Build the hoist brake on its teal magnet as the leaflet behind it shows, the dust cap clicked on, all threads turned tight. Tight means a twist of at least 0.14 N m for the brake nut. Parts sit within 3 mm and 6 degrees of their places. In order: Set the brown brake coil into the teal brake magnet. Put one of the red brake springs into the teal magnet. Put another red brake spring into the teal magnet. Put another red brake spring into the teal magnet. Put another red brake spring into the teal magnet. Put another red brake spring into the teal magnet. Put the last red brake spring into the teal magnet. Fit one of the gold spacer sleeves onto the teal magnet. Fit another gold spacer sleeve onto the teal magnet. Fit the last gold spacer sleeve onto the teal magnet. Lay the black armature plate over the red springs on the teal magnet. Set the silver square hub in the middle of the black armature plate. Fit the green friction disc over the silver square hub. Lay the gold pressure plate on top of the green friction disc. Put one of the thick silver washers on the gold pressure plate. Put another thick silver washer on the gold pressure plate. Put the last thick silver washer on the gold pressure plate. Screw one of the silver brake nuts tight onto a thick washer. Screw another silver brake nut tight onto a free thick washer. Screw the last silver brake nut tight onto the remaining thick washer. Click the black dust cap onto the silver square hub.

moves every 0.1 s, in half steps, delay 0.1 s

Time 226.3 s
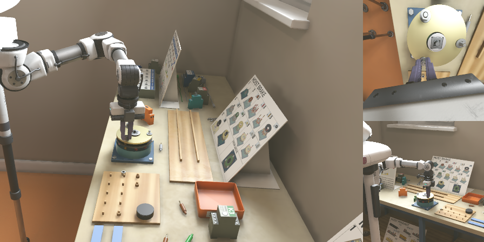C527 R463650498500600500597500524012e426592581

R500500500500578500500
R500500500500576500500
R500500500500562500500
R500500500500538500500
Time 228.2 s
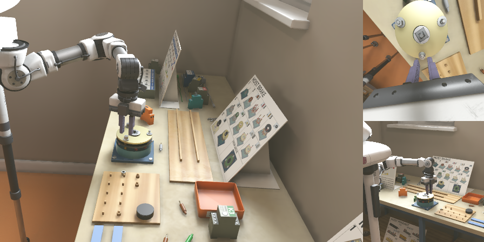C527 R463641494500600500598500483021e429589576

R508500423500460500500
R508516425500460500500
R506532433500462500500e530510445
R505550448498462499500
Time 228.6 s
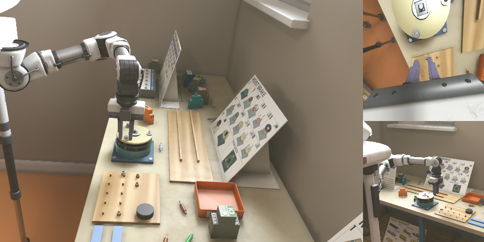C527 R465642479500600500599500511021e435588563

R503566462498462499500
R501574477500462500500
R501570487500466500500
R502556494498476499500
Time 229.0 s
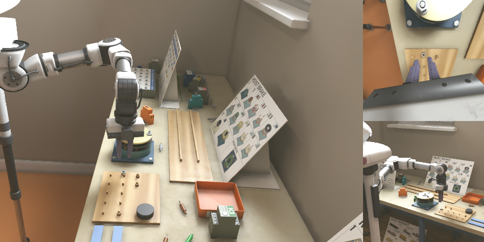C527 R465656472499600500593500537021e439593558

R499536497498488499500
R500516500
R500502500500498500500
hold
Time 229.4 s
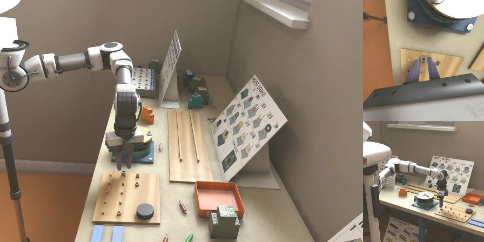C527 R465662471500600500590500544021e439595558

hold
R500516500
R500528500
R498532499
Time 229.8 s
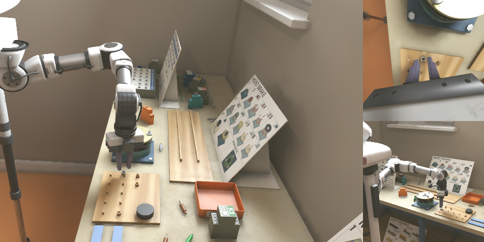C527 R465664471500600500589501545021e439596558

R500522500
R500512500
hold
hold
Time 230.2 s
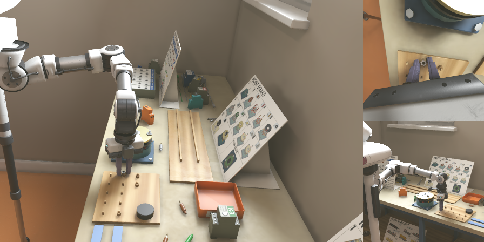C527 R465668471500600500589501545021e440598558

R500500500501500498487
hold
hold
hold
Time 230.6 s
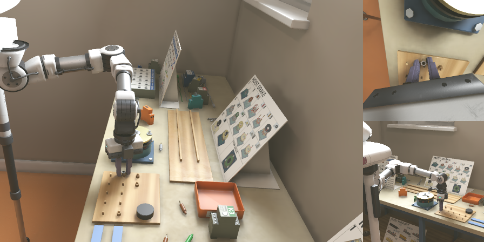C527 R465668471500600500589500545021e440598557

hold
hold
R500498500
R500484500500500500496
R500466500500498500500
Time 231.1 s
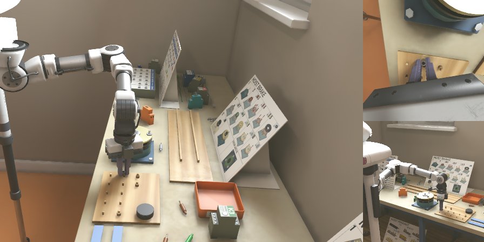C527 R465668471500600500589500545012e440597558

R501446503500486500500
R502436505499472502500
R504432510499462502500
R507434518500460500500
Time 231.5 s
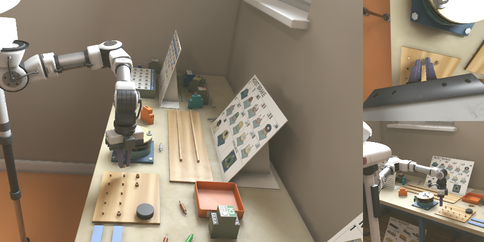C527 R466658472500600500585500553012e438592558

R511438526500460500500
R515446537502462501500
R519454547502462501500
R522466555500460500500
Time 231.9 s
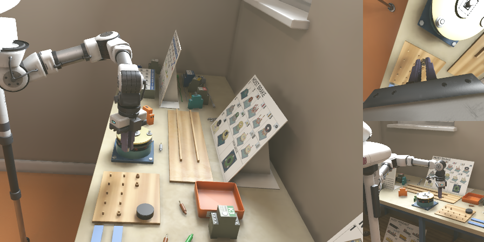C527 R468646477500600500566500575012e435585561

R525476560500460500500
R525486560500462500500
R526494563500462500500
R527498565500462500500
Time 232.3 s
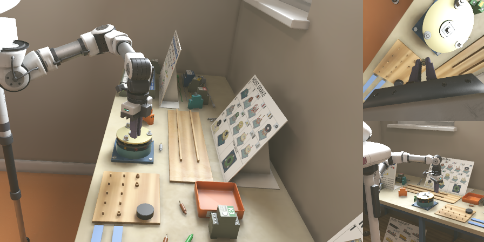C527 R473640490500600500540500592012e429581571

R527500565500460500500
R527500564502460501500
R526504563502462501500
R525510560500464500500e484508528
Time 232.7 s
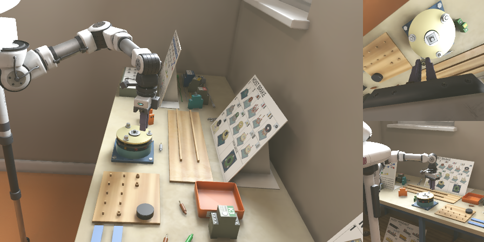C527 R478640502500600500516500599012e425580575

R518522545501470498500
R511528526501478498500
R503522508500488500500
hold
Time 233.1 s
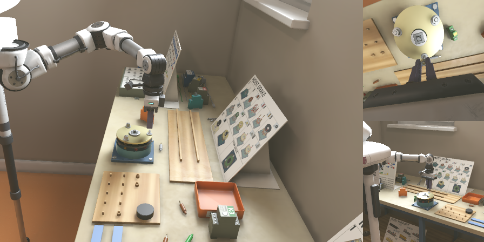C527 R482643511500600500494500600012e423582580

R500500500
hold
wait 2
R500504500
R500508500
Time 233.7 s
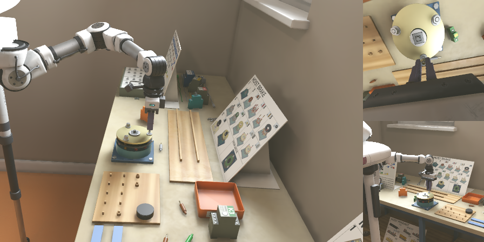C527 R482645512500600500492500600012e423582580

R498512499
R498512499
R500512500
R500512500500504500500
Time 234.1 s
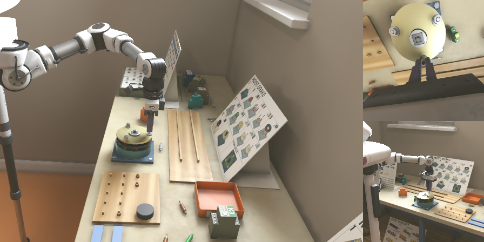C527 R482647511500600500492500600012e423583580

R500508500500526500500
R500504500500552500500
R500502500500580500500
R500502500500600500500
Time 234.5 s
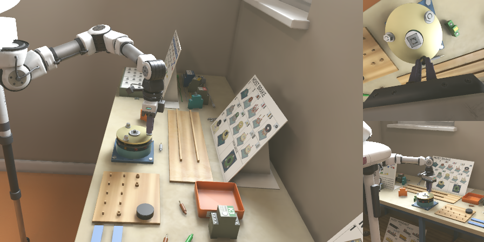C527 R482648511500600500525500597012e424586581

R500502500500610500500
R500502500500610500500
R500502500500610500500
R500502500500610500500
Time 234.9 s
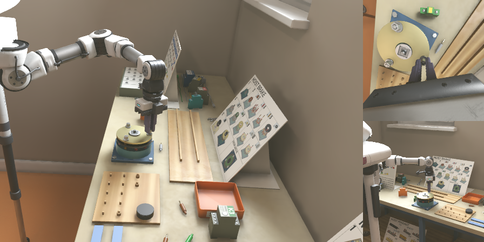C527 R482648511500600500586500552012e425590582

R500502500500612500500
R500502500500612500500
R500502500500610500500
R500502500500610500500
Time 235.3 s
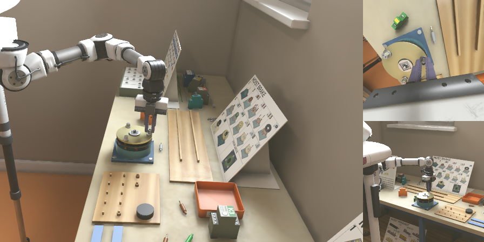C527 R482648511500600500599500485012e425593582

R500502500500610500500
R500502500500610500500
R500502500500610500500
R500502500500610500500
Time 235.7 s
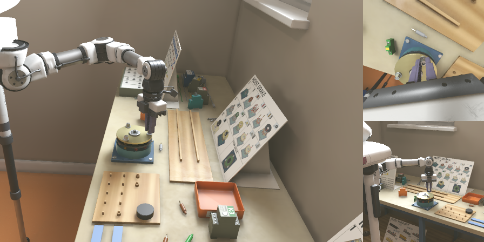C527 R482648511500600500552500415012e426597582

R500502500500610500500
R500502500500610500500
R500502500500610500500
R500502500500608500500
